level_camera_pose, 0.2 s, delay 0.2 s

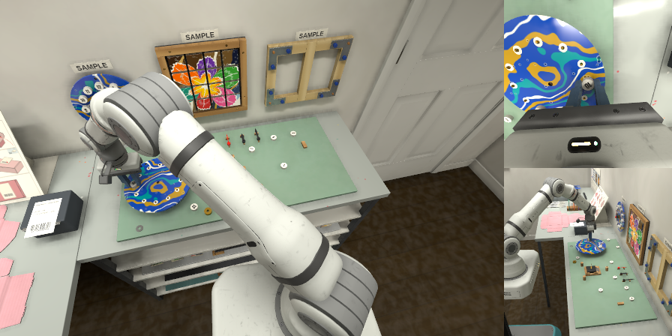R -393 685 452, 0 100 0, -99 0 -17, 22. Base. Head -7 53. Camera 747, 0 80 60, 100 0 0
R402671363500600500401500483022 B500500500 E500500

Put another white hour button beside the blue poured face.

R402671363500600500401500483037
